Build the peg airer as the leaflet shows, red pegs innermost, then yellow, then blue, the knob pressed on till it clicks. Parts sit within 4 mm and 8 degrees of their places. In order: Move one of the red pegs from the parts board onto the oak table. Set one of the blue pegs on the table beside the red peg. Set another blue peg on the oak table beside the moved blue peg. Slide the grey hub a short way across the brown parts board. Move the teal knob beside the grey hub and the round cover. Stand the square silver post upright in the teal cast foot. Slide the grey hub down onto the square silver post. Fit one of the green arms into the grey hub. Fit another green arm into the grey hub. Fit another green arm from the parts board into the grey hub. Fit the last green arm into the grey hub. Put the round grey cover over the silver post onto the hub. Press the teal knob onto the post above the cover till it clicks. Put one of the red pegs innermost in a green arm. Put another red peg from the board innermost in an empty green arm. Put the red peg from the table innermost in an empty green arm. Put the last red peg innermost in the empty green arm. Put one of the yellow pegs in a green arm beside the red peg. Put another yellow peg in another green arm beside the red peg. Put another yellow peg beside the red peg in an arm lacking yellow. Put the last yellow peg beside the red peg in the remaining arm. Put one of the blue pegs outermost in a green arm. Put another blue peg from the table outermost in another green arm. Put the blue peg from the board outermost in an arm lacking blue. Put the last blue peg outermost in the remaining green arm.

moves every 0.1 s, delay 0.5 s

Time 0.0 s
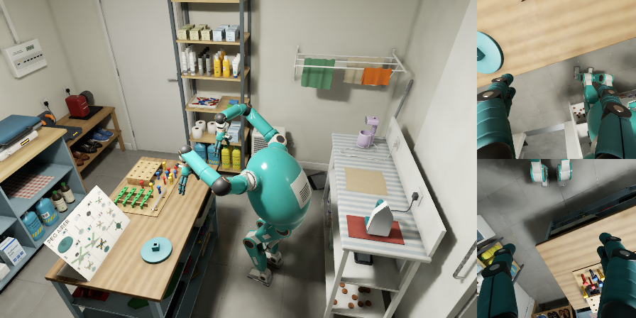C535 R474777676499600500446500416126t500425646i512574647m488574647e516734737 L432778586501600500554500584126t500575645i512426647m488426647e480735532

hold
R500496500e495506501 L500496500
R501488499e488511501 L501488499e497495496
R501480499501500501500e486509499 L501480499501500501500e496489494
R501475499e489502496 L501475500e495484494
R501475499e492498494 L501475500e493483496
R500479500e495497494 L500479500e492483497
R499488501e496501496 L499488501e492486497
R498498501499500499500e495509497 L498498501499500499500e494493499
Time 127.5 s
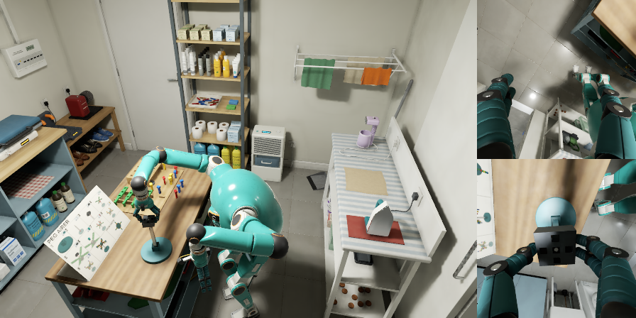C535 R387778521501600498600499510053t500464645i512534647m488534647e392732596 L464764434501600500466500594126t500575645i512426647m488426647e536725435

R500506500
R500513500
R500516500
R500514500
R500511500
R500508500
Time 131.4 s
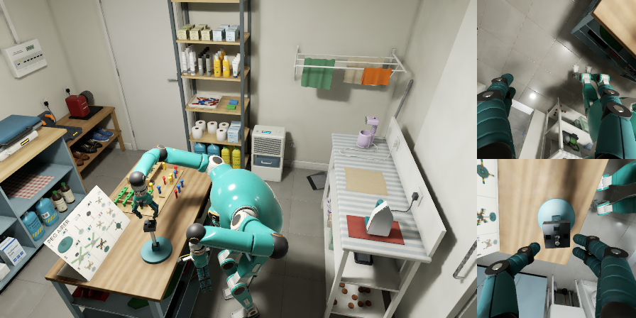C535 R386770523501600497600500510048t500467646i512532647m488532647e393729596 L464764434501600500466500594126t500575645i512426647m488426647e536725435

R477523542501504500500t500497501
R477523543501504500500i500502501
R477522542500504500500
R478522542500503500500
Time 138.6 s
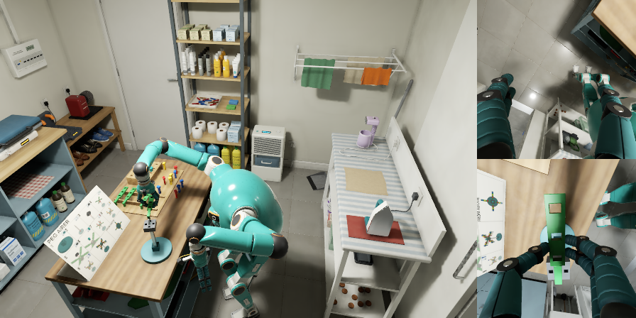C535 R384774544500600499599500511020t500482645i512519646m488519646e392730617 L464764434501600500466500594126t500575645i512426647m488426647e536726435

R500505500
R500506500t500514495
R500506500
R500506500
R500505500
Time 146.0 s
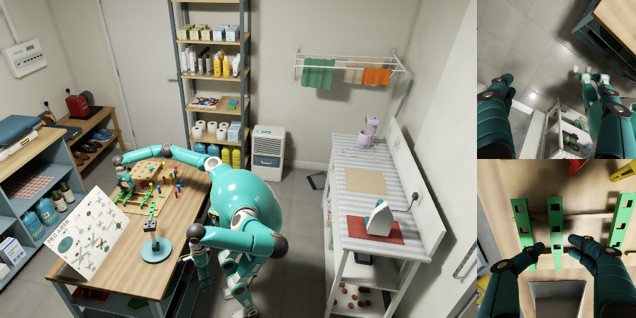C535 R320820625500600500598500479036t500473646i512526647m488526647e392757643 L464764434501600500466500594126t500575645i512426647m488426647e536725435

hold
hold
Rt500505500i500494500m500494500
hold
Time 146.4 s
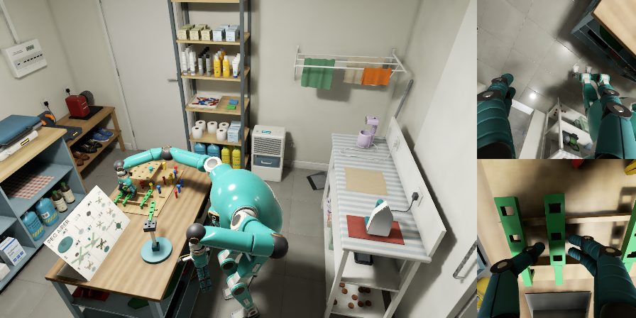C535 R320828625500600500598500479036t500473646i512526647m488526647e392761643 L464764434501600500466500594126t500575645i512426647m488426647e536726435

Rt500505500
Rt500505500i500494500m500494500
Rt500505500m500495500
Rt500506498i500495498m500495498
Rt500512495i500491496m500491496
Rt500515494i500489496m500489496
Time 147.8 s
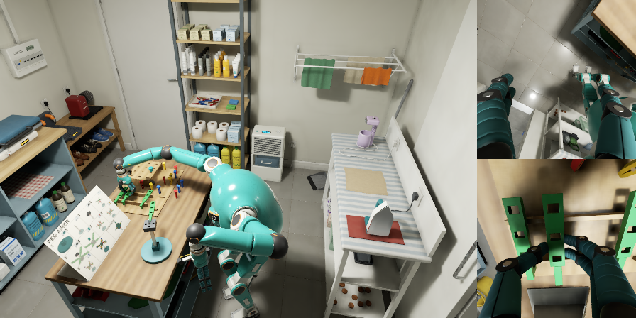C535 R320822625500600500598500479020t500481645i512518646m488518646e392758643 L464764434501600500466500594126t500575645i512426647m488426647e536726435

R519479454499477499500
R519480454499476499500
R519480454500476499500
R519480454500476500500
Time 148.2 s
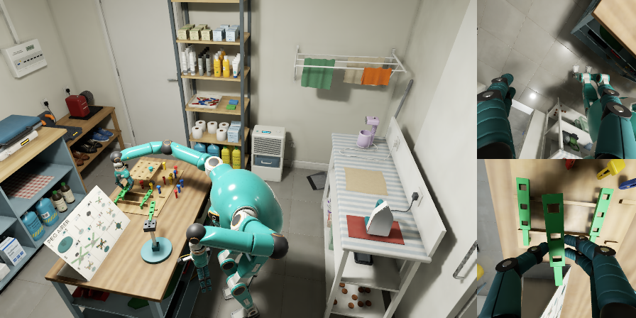C535 R324804614500600500600500498020t500481645i512518646m488518646e393749642 L464764434501600500466500594126t500575645i512426647m488426647e536726435

R519481455500477500500
R519480455499477499500
R518480455499477499500
R518480454500477500500e498488470
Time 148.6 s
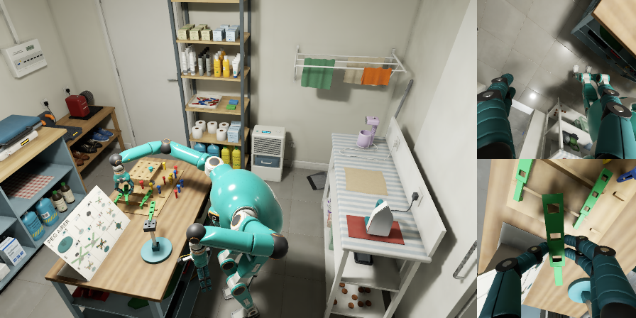C535 R332796594500600500595500532020t500481645i512518646m488518646e392746638 L464764434501600500466500594126t500575645i512426647m488426647e536726435

R519481454500477500500
R519480455500477499500
R519480455499476499500
R519480455499477500500
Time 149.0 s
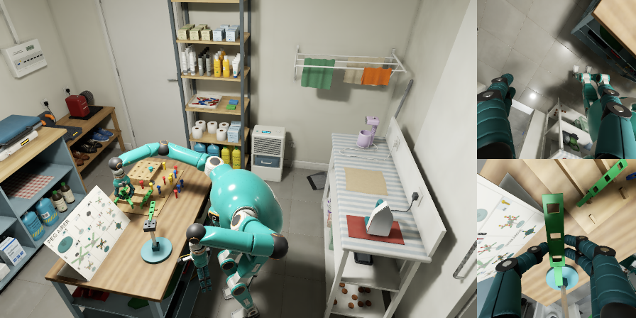C535 R340787574500600500577500563020t500481645i512518646m488518646e390742628 L464764434501600500466500594126t500575645i512426647m488426647e536726435

R519480454500477500500
R519480454500476500500
R519482454499476500500
R519484454499477500500
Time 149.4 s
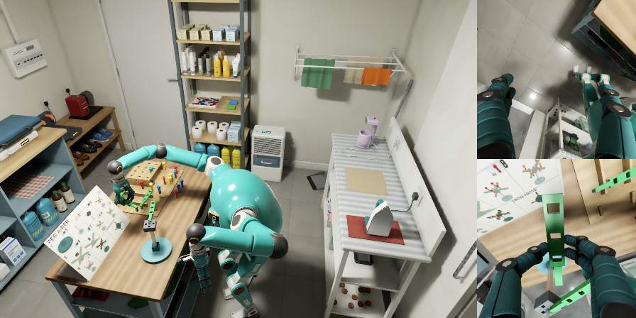C535 R348779554500600500551499586020t500481645i512518646m488518646e389738614 L464764434501600500466500594126t500575645i512426647m488426647e536726435

R516497461500481501500
R510520475500487501500
R504528489500494500500
R501517497
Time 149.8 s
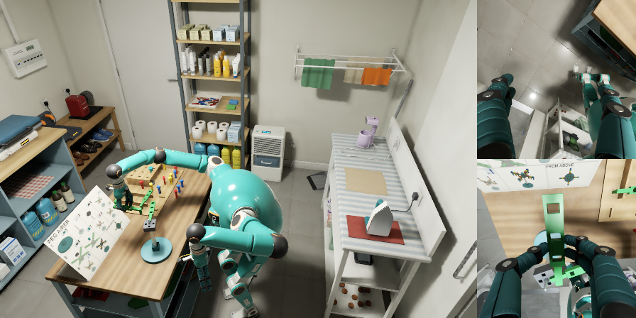C535 R356770535501600500518500598020t500481645i512518646m488518646e391734597 L464764434501600500466500594126t500575645i512426647m488426647e536726435

R501503500499500500500
hold
R500500500
hold
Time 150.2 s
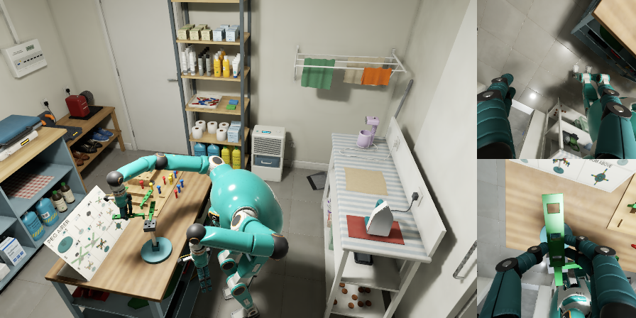C535 R363770518500600500490500599020t500481645i512518646m488518646e395734582 L465764434501600500466500594126t500575645i512426647m488426647e536726435

hold
hold
hold
R500501501499500500500
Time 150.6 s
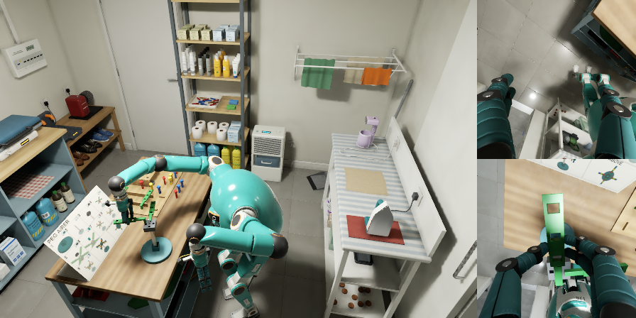C535 R363774518500600500488500599020t500481645i512518646m488518646e393736583 L464764434501600500466500594126t500575645i512426647m488426647e536726435

R500503503498501501500
R500503503
R499503503498501500500
R500504501
R500505500
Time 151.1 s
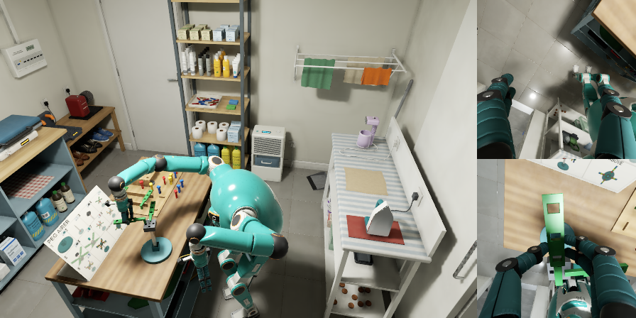C535 R363774518500600500488500599020t500481645i512518646m488518646e394736583 L464764434501600500466500594126t500575645i512426647m488426647e536726435

R500506500
R500506500
R499504500
R500502500
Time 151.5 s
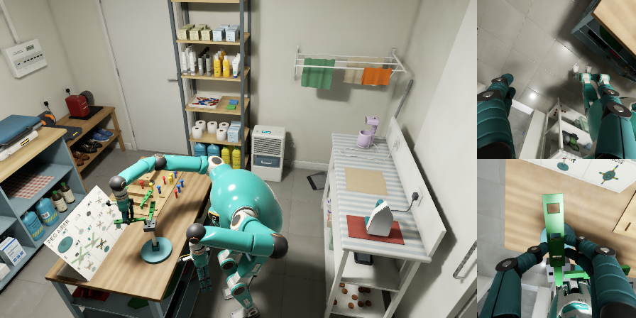C535 R363775519499600497490503599020t500481645i512518646m488518646e392737586 L464764434501600500466500594126t500575645i512426647m488426647e536726435

R500501500
hold
Rt500515495i500488496m500488496
hold
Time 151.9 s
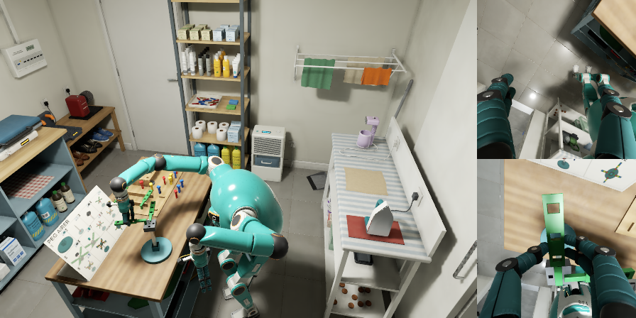C535 R363778519500600497490503599020t500481645i512518646m488518646e391738587 L464764434501600500466500594126t500575645i512426647m488426647e536726435

hold
R500506500
R500512499
R500513499t500513494i500489496m500489496
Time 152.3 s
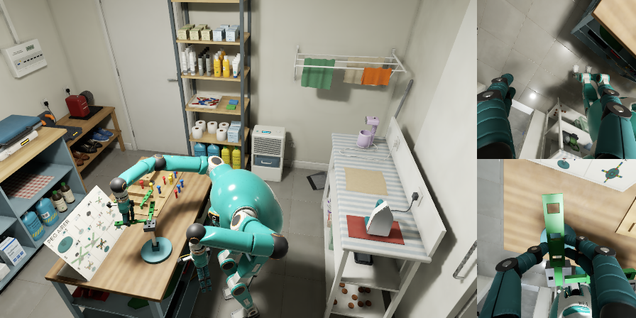C535 R363778519499600497490503599020t500481645i512518646m488518646e391738587 L464764434501600500466500594126t500575645i512426647m488426647e536726435

R501509499500499501500
R501505500
R500501500500500500500
R500500500t500515495i500488496m500488496
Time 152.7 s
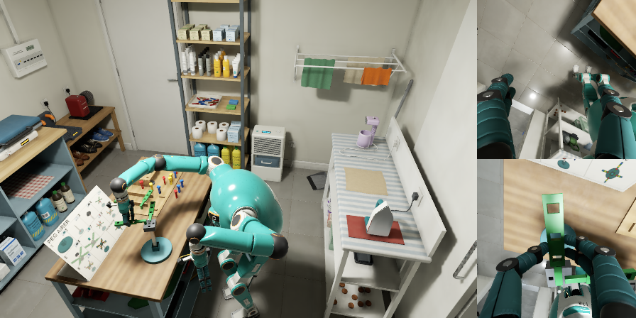C535 R363779519499600497490503599020t500481645i512518646m488518646e391739588 L464764434501600500466500594126t500575645i512426647m488426647e536726435

Rt500516494i500487495
hold
hold
Rt500508497i500494498m500494498
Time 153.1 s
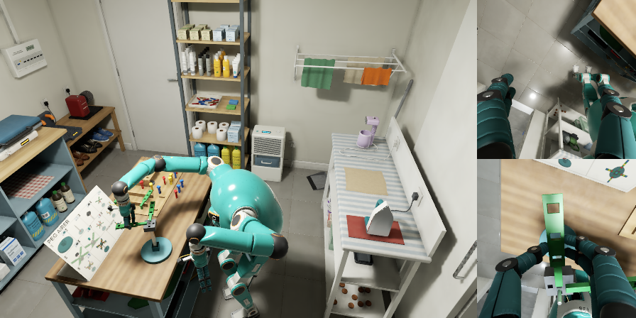C535 R363783518499600497489503599020t500481645i512518646m488518646e390741588 L464764434501600500466500594126t500575645i512426647m488426647e536726435

Rt500499500i500500501m500499500
Rt500498500i500502500m500501500
Rt500497500i500503500m500503500
Rt500497500i500504500m500504500
Rt500495500i500506500m500506500
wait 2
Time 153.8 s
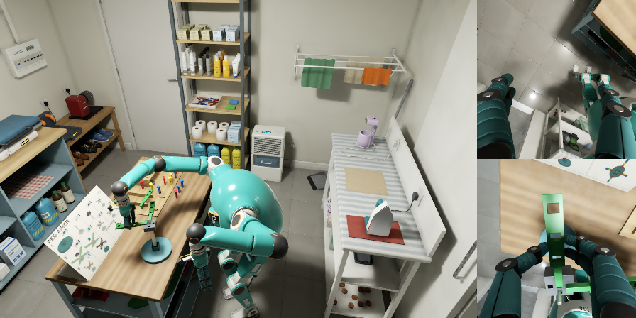C535 R363783518499600497489503599021t500480645i512518647m488518646e390741588 L464764434501600500466500594126t500575645i512426647m488426647e536726435

Ri500502500m500502500
hold
hold
hold
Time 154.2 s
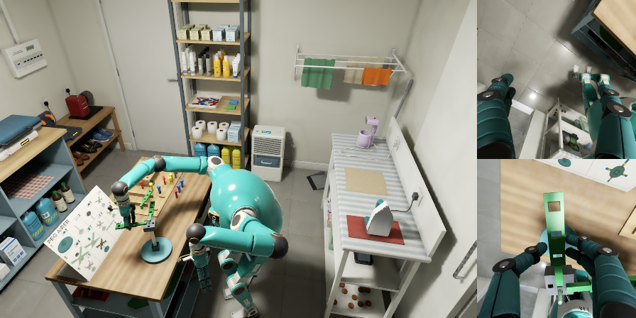C535 R363783518499600497489503599029t500476645i512522647m488522646e390741588 L464764434501600500466500594126t500575645i512426647m488426647e536726435

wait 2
R500488501
R499467501500501500500
R498464511500507500500
R496485529501516500500
R493506543501523500500e491498543
R492517548500525499500
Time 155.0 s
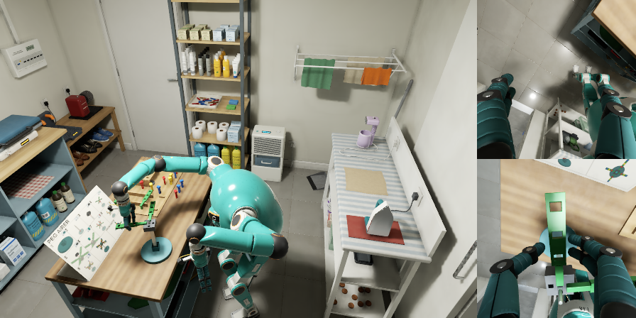C535 R363783518499600497489503599035t500473645i512526647m488526646e390741588 L464764434501600500466500594126t500575645i512426647m488426647e536726435

R493522548500525499500
R493523546500525499500
R493523546501526499500
R493523547501525499500
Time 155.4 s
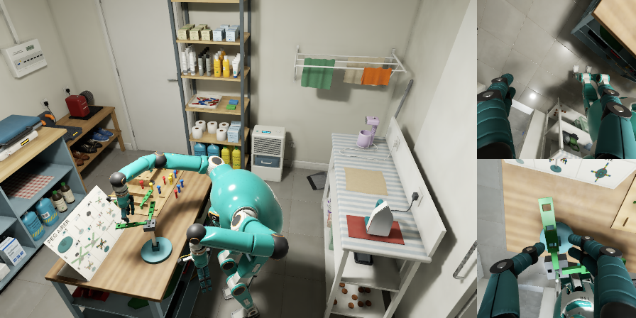C535 R362773524498600497500503600035t500473645i512526647m488526646e391735592 L465764434501600500466500594126t500575645i512426647m488426647e536726435

R493523547500525500500
R493523547500526500500
R493523546501525499500
R493523546501525499500
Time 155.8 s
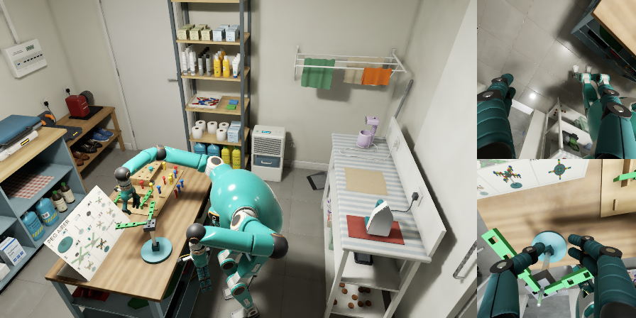C535 R359781544498600497537503593035t500473645i512526647m488526646e389738613 L464764434501600500466500594126t500575645i512426647m488426647e536726435

R493523547501525499500e513504534
R493523547500525500500e515503533
R493523547500525500500e516504531
R494523547501525500500
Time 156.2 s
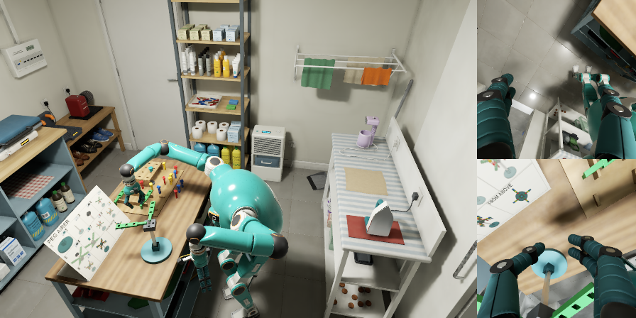C535 R357791565498600498570503572035t500473645i512526647m488526646e391742632 L464764434501600500466500594126t500575645i512426647m488426647e536726435

R493523547501526500500
R493523546500525499500
R493522545500524499500
R494521543501523500500
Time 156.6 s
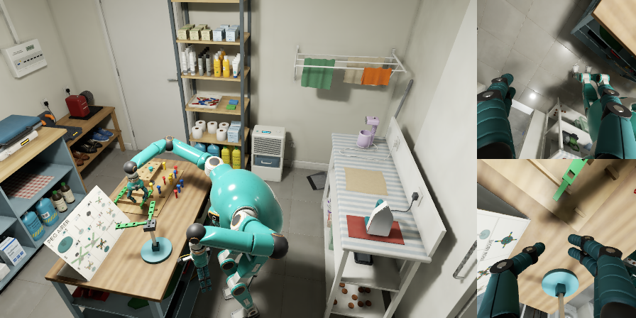C535 R354801585499600499591501541035t500473645i512526647m488526646e397744647 L464764434501600500466500594126t500575645i512426647m488426647e536726435

R496516532501517500500
R498507515500508500500
R499501503500502500500
hold
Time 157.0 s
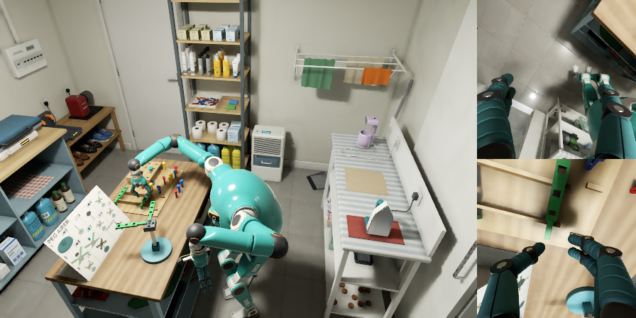C535 R351811605500600500600500504035t500473645i512526647m488526646e403747658 L464764434501600500466500594126t500575645i512426647m488426647e536726435

hold
hold
hold
hold
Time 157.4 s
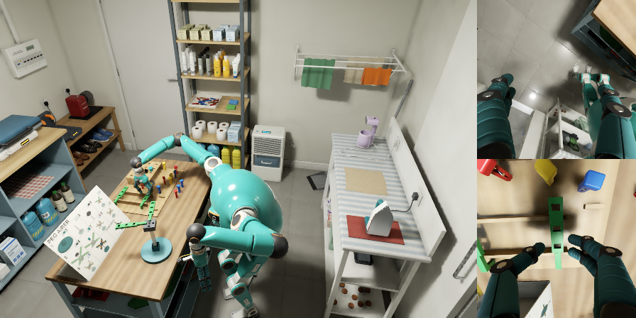C535 R349818619500600500598500480035t500473645i512526647m488526646e408748663 L464764434501600500466500594126t500575645i512426647m488426647e536726435

R501511500
R501520500
R501521500
R500516500
R500513500
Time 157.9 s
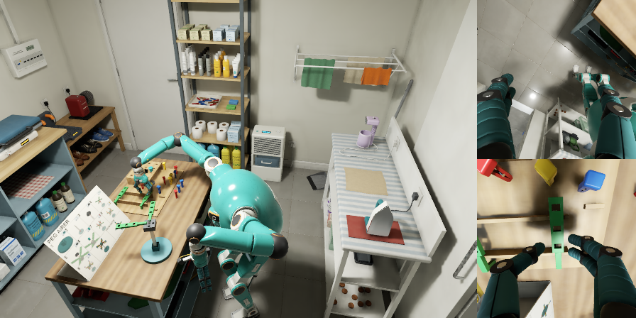C535 R349818618500600500598500480035t500473645i512526647m488526646e408748663 L464764434501600500466500594126t500575645i512426647m488426647e536726435

R500509500
R500505500
hold
R500500500
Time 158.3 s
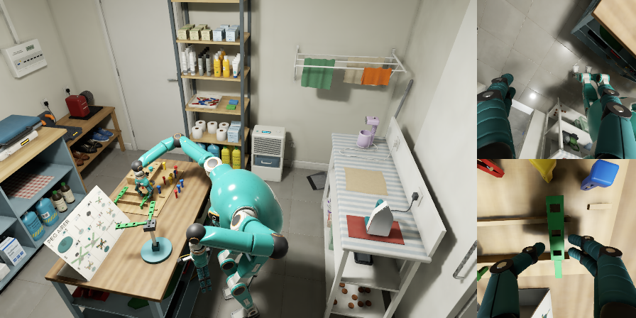C535 R349825618500600500598500480035t500473645i512526647m488526646e407750663 L464764434501600500466500594126t500575645i512426647m488426647e536726435

hold
hold
Rt500508500i500495500m500492500
Rt500510500m500490500
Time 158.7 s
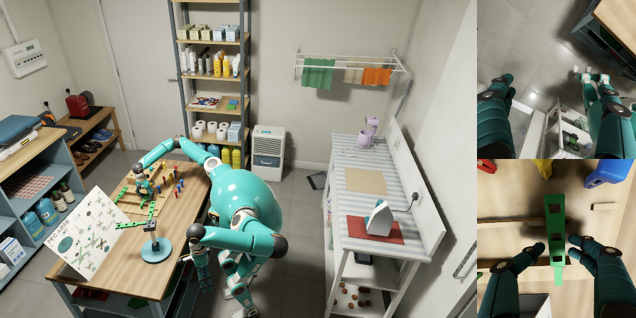C535 R349828618500600500598500480035t500473645i512526647m488526646e406752663 L464764434501600500466500594126t500575645i512426647m488426647e536726435

Rt500504500i500495500m500495500
Rt500504500i500495500m500495500
Rt500499500i500495500m500500499
Rt500505499i500497499m500496499
Rt500513495i500491497m500490497
Rt500521491i500487495m500484495
R500488500t500519492i500487495m500486495
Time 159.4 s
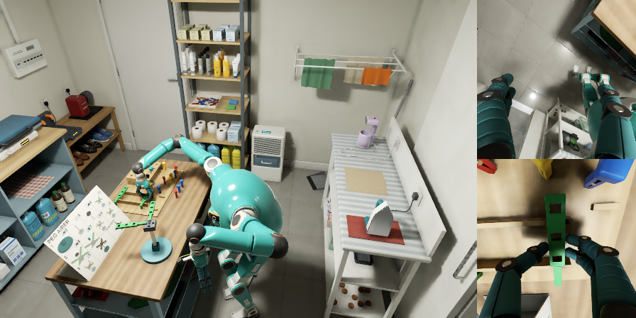C535 R350828618500600500598500480023t500480645i512522647m488520647e406752663 L464764434501600500466500594126t500575645i512426647m488426647e536726435

R500466500t500517493m500486495e506487502
R500449499e506484502
R500445499t500515494i500488496m500487495e505484500
R501447496500497500500
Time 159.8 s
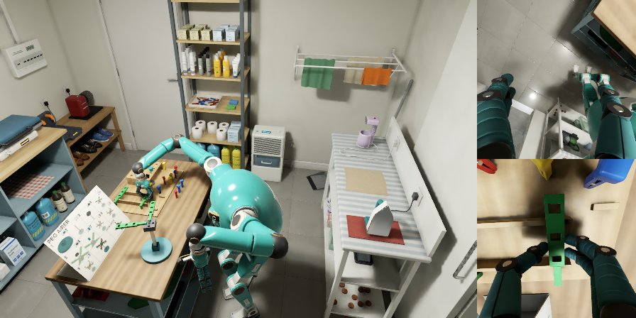C535 R349828618500600500598500480021t500481645i512519647m488519646e406752663 L464764434501600500466500594126t500575645i512426647m488426647e536726435

R502448490500492500500i500489496
R506454480500484499500m500487496
R510464469500475499500
R513473462500469500500
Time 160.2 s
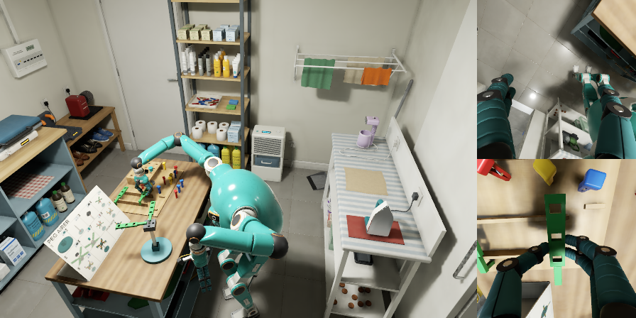C535 R349816618500600500598500480019t500482645i512519646m488518647e408747664 L464764434501600500466500594126t500575645i512426647m488426647e536726435

R514478459500467500500
R514481459500466499500
R514481459500466499500t500514495m500488496e487491476
R513481460500466500500
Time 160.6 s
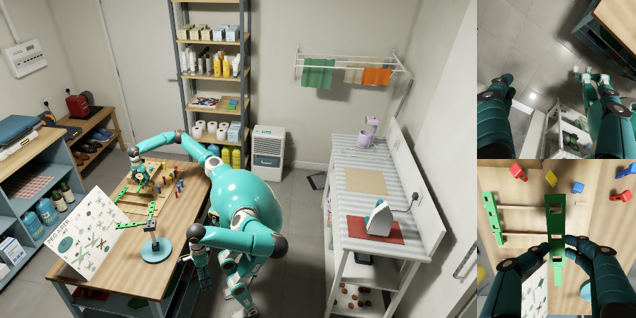C535 R351794614500600500600500492019t500482645i512519646m488518646e408742662 L464764434501600500466500594126t500575645i512426647m488426647e536726435

R514481459499466500500
R514481459499466499500
R514481459500466499500
R514481458500466500500t500514495i500490497
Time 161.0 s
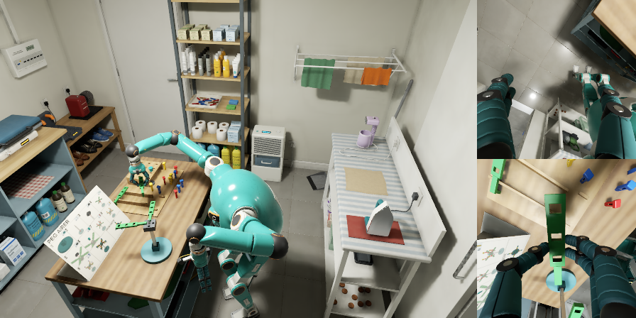C535 R357783597500600500592500540020t500482645i512519646m488518647e402740654 L464764434501600500466500594126t500575645i512426647m488426647e536726435

R514481459499466500500e494487468
R514481459499466500500t500513495e497482466
R514481460500467500500e500480465
R514482460500467500500e501482463
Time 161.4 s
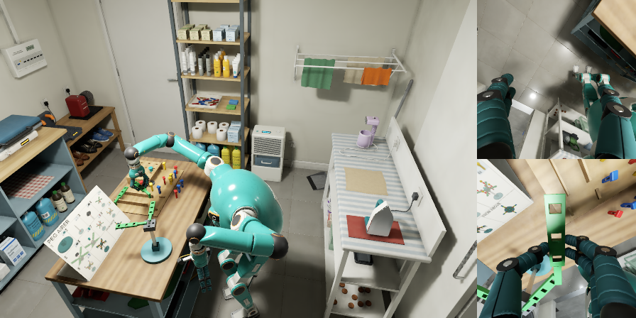C535 R362775579500600500561500579020t500482645i512519646m488518647e397736642 L464764434501600500466500594126t500575645i512426647m488426647e536726435

R514482459499466500500e504481463
R513481459499466500500e506483463
R514480459499466500500e508483460
R514481459500466500500e510485457
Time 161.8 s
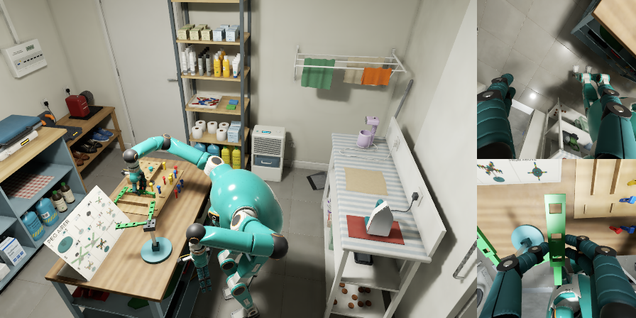C535 R368767561500600500514500599020t500482645i512519646m488518647e393731628 L464764434501600500466500594126t500575645i512426647m488426647e536726435

R514480459500466500500e514485458
R514481459499466500500e516486457
R514481460499466500500e517491457
R514481459499465500500e519496453
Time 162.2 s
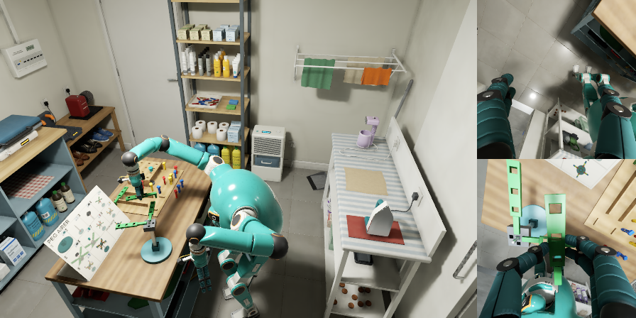C535 R374758544500600500464500593020t500482645i512519646m488518647e395723612 L464764434501600500466500594126t500575645i512426647m488426647e536726435

R514481459500466500500e525498448
R513485462500468500500
R512491466500471500500
R510496470499475500500
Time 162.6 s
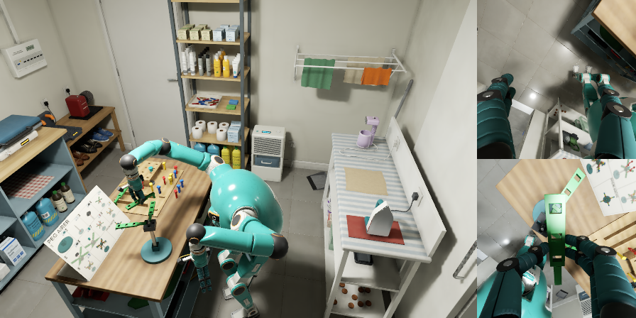C535 R380750526500600500424500564020t500482645i512519646m488518647e400717593 L464764434501600500466500594126t500575645i512426647m488426647e536726435

R508510477499480500500
R505529486500487501500e490508502
R501543492500493501500e477510516
R500550497500497500500
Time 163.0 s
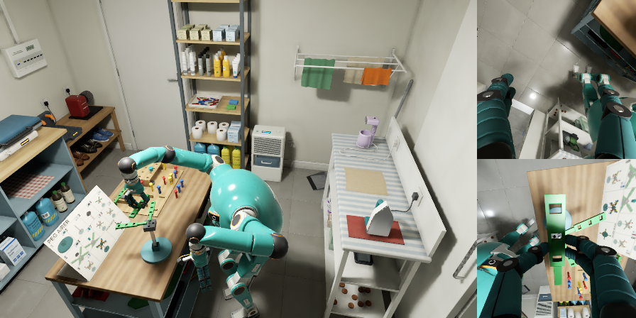C535 R386742509500600500402500519020t500482645i512519646m488518647e410716571 L464764434501600500466500594126t500575645i512426647m488426647e536726435

R500552500
R501551500
R501541500
R500521500
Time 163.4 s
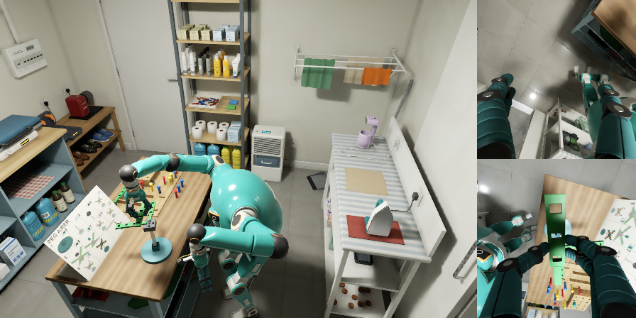C535 R389747498500600500401500490020t500482645i512519646m488518647e415720561 L465764434501600500466500594126t500575645i512426647m488426647e536726435

R500506501
hold
R500500500
hold
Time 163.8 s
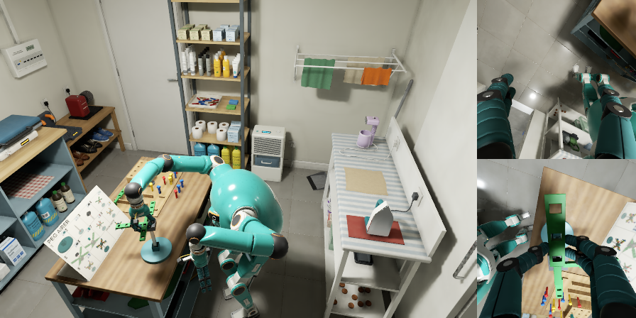C535 R389769498500600500401500487020t500482645i512519646m488518647e405727569 L464764434501600500466500594126t500575645i512426647m488426647e536726435

hold
hold
R497499501498500498500
R495500502497500497500
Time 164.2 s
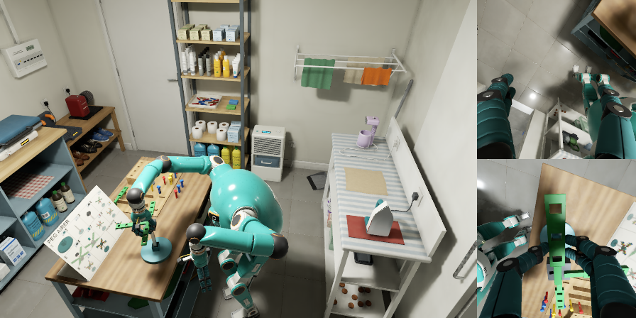C535 R390775498500600500401500487020t500482645i512519646m488518647e403729570 L464764434501600500466500594126t500575645i512426647m488426647e536726435

R496502502497500498500
R500505500499500499500
R501505500
R501506499
R500504500
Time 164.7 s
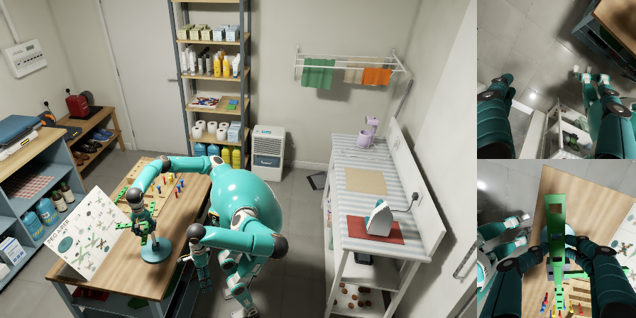C535 R389774498502600498401501487020t500482645i512519646m488518647e402729570 L464764434501600500466500594126t500575645i512426647m488426647e536726435

R500502500
hold
hold
R500500500
